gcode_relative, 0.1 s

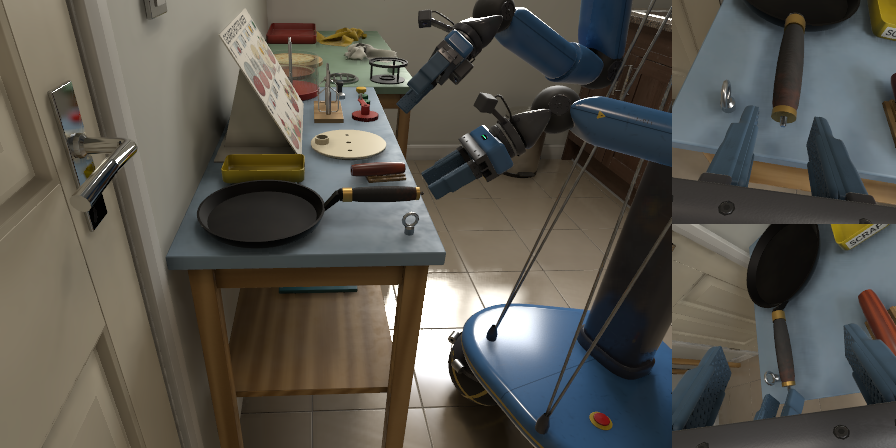R 464 -189 183, 80 15 -57, -27 -77 -58, 94. L 475 -66 64, 78 -26 -57, -31 -95 0, 42. Base. Camera 911 543 418, -33 -79 -52, -93 37 1

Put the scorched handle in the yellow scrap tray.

T2 G91 G1 X4.8 Y-2.2 Z-3.7
